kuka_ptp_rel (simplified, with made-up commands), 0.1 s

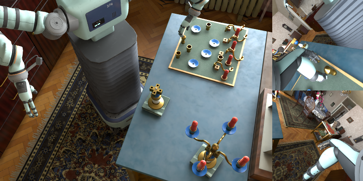R joints 59 135 -45 122 -98 67 -153, 364 -467 393, 0 0 -100, 91 -42 0, 81, tips 13 -10 103, 18 89 104, 3 90 105. L joints -22 53 27 120 130 -106 -35, 252 395 107, 0 -1 -100, -25 97 -1, 45, tips 13 -10 105, 20 -68 105, 5 -68 105. Torso joints 256. Base. Camera 986 -366 1258, -44 24 -87, 57 82 -6

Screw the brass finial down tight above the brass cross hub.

R: PTP_REL {A1 0.03, A2 0.05, A3 -0.04, A4 0.05, A5 0.02, A6 -0.03, A7 0.01}
L: GRIP(45.5)
